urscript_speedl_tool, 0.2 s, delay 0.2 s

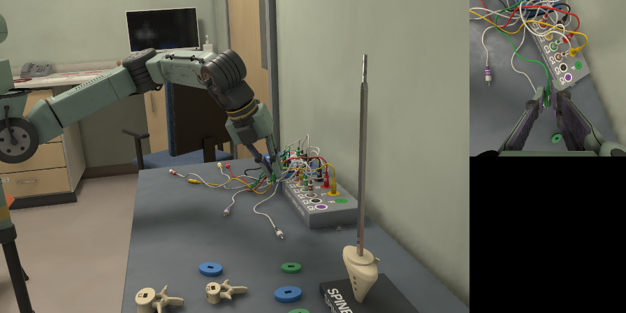R 64 320 918, 37 90 20, 90 -30 -31, 11. Base. Camera 1221, -2 30 95, 100 6 0

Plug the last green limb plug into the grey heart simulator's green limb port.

speedl(in_tool([0.059, 0.099, 0.055, -0.40, 0.36, 0.44]), a=5)
rq_move(255)
set_base([0.000, 0.000, 0.00])
